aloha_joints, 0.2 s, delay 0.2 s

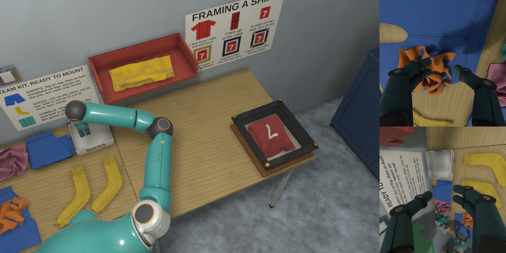R joints 91 52 -54 100 73 -96 -117, 543 -125 363, 47 2 -88, -88 -2 -47, 39, tips 0 -29 146, 12 27 146, -12 28 146. L joints 67 64 -71 78 -93 76 28, 509 361 77, -1 0 -100, 100 -1 -1, 42, tips 0 30 145, 12 -30 147, -12 -30 147. Torso joints 487. Base. Camera -389 -173 1491, 53 -25 -81, -41 -91 1
[1.178, 1.119, -1.232, 1.364, -1.624, 1.320, 0.481, 0.34, 0.000, 0.030, 0.145, 0.012, -0.030, 0.147, -0.012, -0.030, 0.147, 1.591, 0.899, -0.935, 1.748, 1.269, -1.670, -2.039, 0.31, 0.000, -0.029, 0.146, 0.012, 0.027, 0.146, -0.012, 0.028, 0.146, 0.487, 0.000, 0.000, 0.000]

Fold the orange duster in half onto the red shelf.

[1.143, 1.084, -1.244, 1.313, -1.645, 1.273, 0.458, 0.25, 0.000, 0.023, 0.144, 0.012, -0.024, 0.146, -0.012, -0.024, 0.146, 1.591, 0.899, -0.935, 1.748, 1.270, -1.670, -2.039, 0.31, 0.000, -0.028, 0.146, 0.012, 0.027, 0.146, -0.012, 0.027, 0.146, 0.487, 0.000, 0.000, 0.000]
